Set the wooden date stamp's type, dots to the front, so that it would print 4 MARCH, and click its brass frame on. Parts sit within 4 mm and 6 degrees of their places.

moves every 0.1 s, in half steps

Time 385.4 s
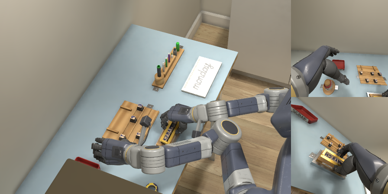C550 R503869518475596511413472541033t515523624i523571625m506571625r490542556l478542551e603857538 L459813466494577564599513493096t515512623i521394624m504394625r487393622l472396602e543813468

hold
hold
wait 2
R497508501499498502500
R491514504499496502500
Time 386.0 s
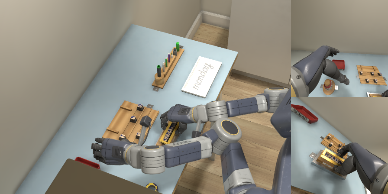C550 R503870519475596511413472540033t515523624i523571625m506571625r490542556l478542551e603858538 L459813466494577564599513493096t515512623i521394624m504394625r487393622l472396602e543813468

R493510503499496502500
hold
R500500500
R501498503
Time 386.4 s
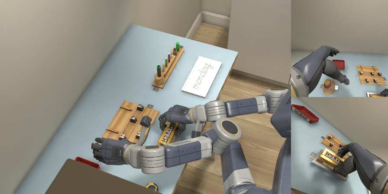C550 R502871519474596510412472538033t515523624i523571625m506571625r490542556l478542551e604858538 L459813466494577564599513494096t515512623i521394624m504394625r487393622l472396602e543813468

R498498503
R493498503498502499500
R493500500496500491500
R495500501493500481500
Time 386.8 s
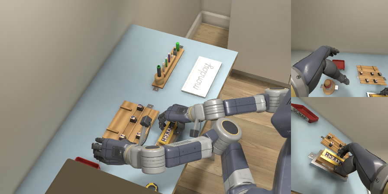C550 R501871520477597508411475539033t515522624i523570625m506570625r490542556l478542551e602857538 L459813465494577564599513494096t515512623i521394624m504394625r487393622l472396602e543813468

R495502501490500475500
R493502500489500472500
R496498500493500481500
R499496497497500493500
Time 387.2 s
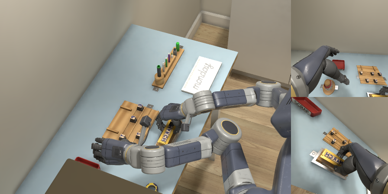C550 R501872520494600501409494540033t515522624i523570625m506570625r490542556l478542551e594851541 L459813466494577564599513494096t515512623i521394624m504394625r487393622l472396602e543813468

hold
hold
hold
hold
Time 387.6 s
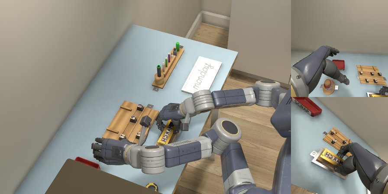C550 R501872520494600501409495540033t515522624i523570625m506570625r490542556l478542551e594851541 L459813466494577564599513494096t515512623i521394624m504394625r487393622l472396602e543813468

R499498497
Rt500520495i500491498m500492498r500501500
hold
hold
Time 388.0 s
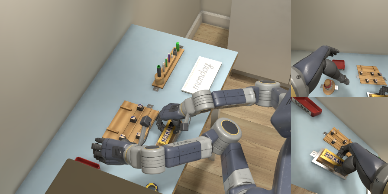C550 R501872520494600501409495540033t515522624i524570625m506570625r490543556l478542551e594851541 L459813466494577564599513494096t515512623i521394624m504394625r487393622l472396602e543813468

R496500500494500487500
R495502501488500474500e457466509
R496502500490500475500
R498500499493500481500
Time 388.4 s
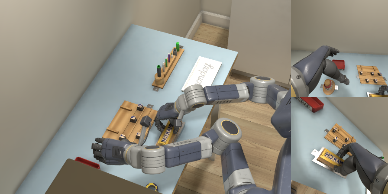C550 R500872520508599494409510541033t515522624i524570625m506570625r490543556l478542551e588846543 L459813466494577564599513494096t515512623i521394624m504394625r487393622l472396602e543813468

R502498497
R508500495500500500500
R510502495506500513500
R509502494510500522500
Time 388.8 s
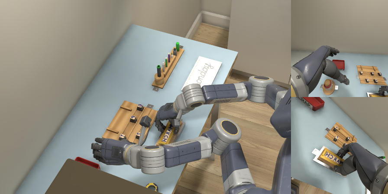C550 R501873520508600495409509541033t514522624i524570625m506570625r490543556l478542551e588847542 L459813465494577564599513494096t515512623i521394624m504394625r487393622l472396602e543813468

R505502496509498520500
R499502497504498512500t501515497i499493499m500493498
R498502499501500505500t500505499i500498499m500498499
Rt500499500i500501500m500501500
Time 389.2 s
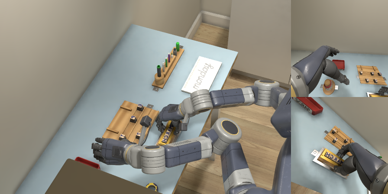C550 R501873520497600499409498541034t514522624i524570625m506570625r490543556l478542551e593850541 L459813465494577564599513494096t515512623i521394624m504394625r487393622l472396602e543813468

Rt500498500i500502500m500503500
Rt500498500i500503500m500504500
Rt500497500i500504500m500505501
Rm500505501
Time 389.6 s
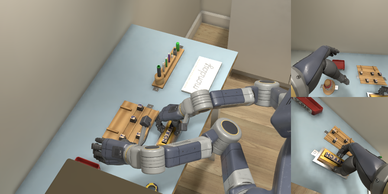C550 R501873520497600499409498541040t514519624i524574625m506574625r490543556l478542551e593851541 L459813466494577564599513494096t515512623i521394624m504394625r487393622l472396602e543813468

R501494498i500502500m500502500
R502488497t501506500i500496500m500494499r500497510l501497509
R500484496503500499500t501506500i500495500m500494500
R500484496505502499500t501507499i499497500m500497499r500499507l500498506
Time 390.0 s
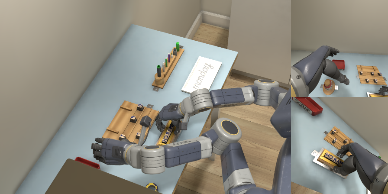C550 R501872519498600499409498541035t515521624i524572625m506571625r490540564l479539558e592850542 L459813466494577564599513493096t515512623i521394624m504394625r487393622l472396602e543813468

R499488497t500502500i500497500m500497500r500500502l500500502
Rt500503500i500495500m500495500
hold
Rt500504500i500496500m500496500
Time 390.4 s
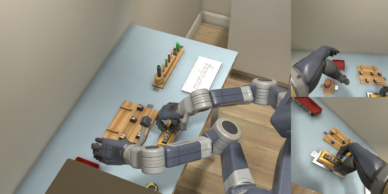C550 R501870519498600501409498541027t515525624i524567625m506567625r490540566l479539560e591849542 L459813465494577564599513494096t515512623i521394624m504394625r487393622l472396602e543813468

Rt500501500i500499500m500499500
Rt501509498i499495499m500496499r500501499l500500499
Rt500502500i500499500m500499500r500501500l501500500
Rt500505499i500497499m500497499
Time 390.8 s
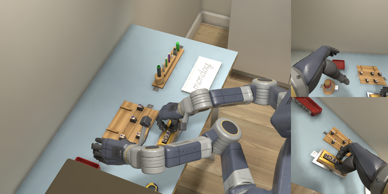C550 R501870519498600501409498541017t516531623i523563625m506563625r490540565l479539559e591849542 L459813465494577564599513494096t515512623i521394624m504394625r487393622l472396602e543813468

Rt499498501i500502500m500501500r500500501
R505506499
R507512500498500499500i500502501m500502501e508500502
R505516499
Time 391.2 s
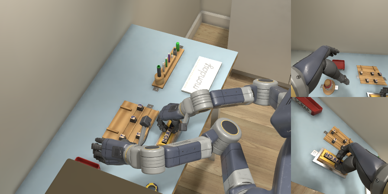C550 R501872519498600500409498541020t515530624i523565625m506564625r490540566l479539560e592849542 L459813465494577564599513494096t515512623i521394624m504394625r487393622l472396602e543813468

R503518499
R504526498
R504532498
R504534498
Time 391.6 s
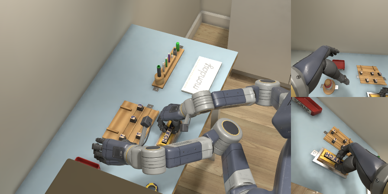C550 R501872520496600501409496541020t515529624i523564625m506564625r490540566l479539560e593850542 L459813465494577564599513494096t515512623i521394624m504394625r487393622l472396602e543813468

hold
Rt501499501m500502501
Ri501501501
hold
Ri501502501
R502530497t500495500i501506501m500507501
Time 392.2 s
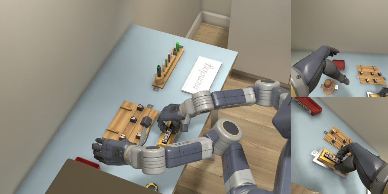C550 R501872520496600501409496541020t515529624i524564625m506564625r490540566l479539560e593850542 L459813465494577564599513494096t515512623i521394624m504394625r487393622l472396602e543813468

R502512497t500494500i501507501m500508501
R502492497t500493500i501508501m500508501
R501478498t500485500i500517500m500516501
R503466499502498501500t500485500i500520499m500517500
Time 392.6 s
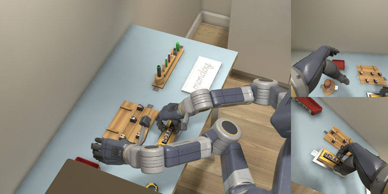C550 R501871520498600500409499541038t515521624i524573626m506574626r490540566l479539560e591849542 L458813466495577563599512493096t515512623i521394624m504394625r487393622l472396602e543813468

R510456499502498508500t500490500i499511500m500510500
R515452507503498518500i500502500m500502499e527496509
R521464522502498524500m500498500e554510507
R530476535502496527500
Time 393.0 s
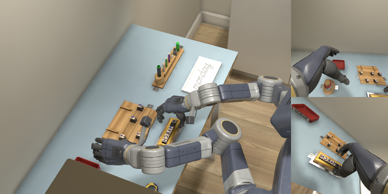C550 R504862522487599502409487540058t515511624i524583625m506584625r490540566l479539560e598849544 L459813465494577564599513493096t515512623i521394624m504394625r487393622l472396602e543813468

R540486546503496530500
R546490551504496533500
R549492554504496535500e618550445
R547494554504496535500
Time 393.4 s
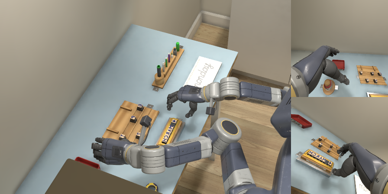C550 R512859534463593504414464536057t515511624i524583625m506583626r490540566l479539560e622859536 L459813466494577564599513493096t515512623i521394624m504394625r487393622l472396602e543813468

R541496548505496534500
R536496541504496533500
R528496531503496530500
R521498522504496528500
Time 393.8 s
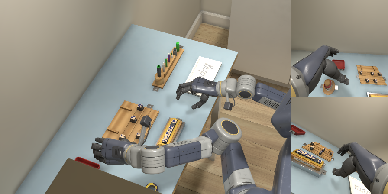C550 R519858543441580505425443532057t515511624i524583625m506583626r490540566l479539560e639865522 L459813466494577564599513493096t515512623i521394624m504394625r487393622l472396602e543813468

R515500514504496524500
R509500508501498517500
R505500503501500510500
hold
